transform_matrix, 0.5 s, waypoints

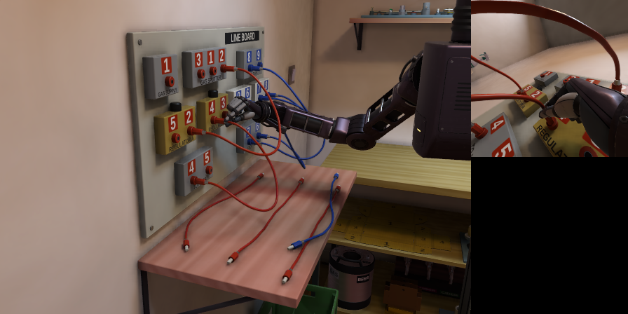R 579 -190 279, 64 65 -42, 7 49 87, 0, tips 15 33 106, 13 46 106, 5 38 53, -8 36 47, -18 35 42. Base. Camera 298 962 547, 21 -93 -30, -98 -22 0
matrix: -0.767 0.070 0.638 0.579 0.583 0.493 0.646 -0.190 -0.269 0.867 -0.419 0.279; gripper: 0.000; thumb: 0.015 0.033 0.106; index: 0.013 0.046 0.106; middle: 0.005 0.038 0.053; ring: -0.008 0.036 0.047; little: -0.018 0.035 0.042
base: 0.000 0.000 0.000

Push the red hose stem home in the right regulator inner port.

matrix: -0.767 0.068 0.638 0.578 0.581 0.494 0.647 -0.189 -0.271 0.867 -0.419 0.278; gripper: 0.044; thumb: 0.013 -0.002 0.103; index: 0.012 0.081 0.104; middle: 0.005 0.037 0.062; ring: -0.008 0.034 0.053; little: -0.017 0.033 0.049
